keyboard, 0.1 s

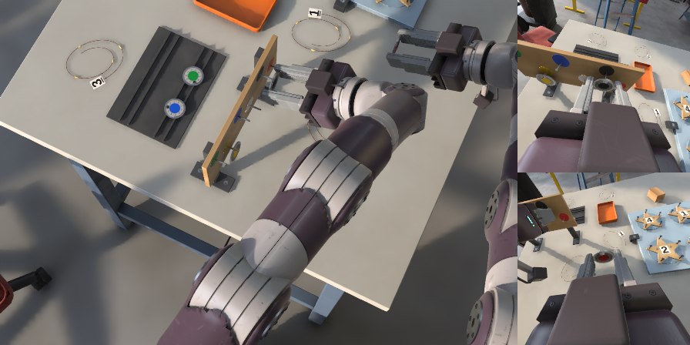R 237 1175 579, -79 47 39, 44 -1 90, 37. L 34 1167 512, -80 46 38, 41 -2 91, 37. Base. Camera 2160, 0 95 30, 100 0 0

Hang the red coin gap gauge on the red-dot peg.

R> x11 L> a2 w1 x11
